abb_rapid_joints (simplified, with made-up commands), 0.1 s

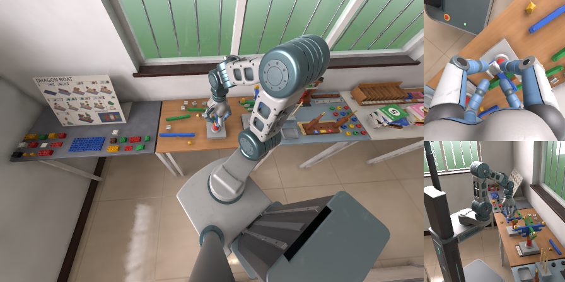R joints 78 -74 -4 137 0 46 22, 349 -177 921, 1 0 -100, 90 -43 1, 37, tips 0 -28 157, 27 0 157, 0 28 157, -28 0 156. Torso joints 575. Base. Head -36 61. Camera -8 124 1529, 39 -29 -88, -59 -80 0
MoveAbsJ [77.5,-74.2,-4.2,137.2,0.1,46.4,22.4], v10, fine, tool0;
g_MoveTo 36.7;
Set_thumb [0.0,-28.0,156.9];
Set_index [27.3,0.0,156.9];
Set_middle [0.0,27.7,156.6];
Set_ring [-27.7,0.0,156.5];
Set_torso [575.4];
Set_base [0.0,0.0,0.0];
Set_head [-36.5,61.1];

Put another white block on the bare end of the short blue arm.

MoveAbsJ [76.1,-70.9,-2.4,130.9,-0.4,51.3,18.8], v300, fine, tool0;
g_MoveTo 39.5;
Set_thumb [0.0,-29.2,156.8];
Set_index [28.8,0.0,156.7];
Set_middle [0.0,29.3,156.6];
Set_ring [-29.7,0.0,157.4];
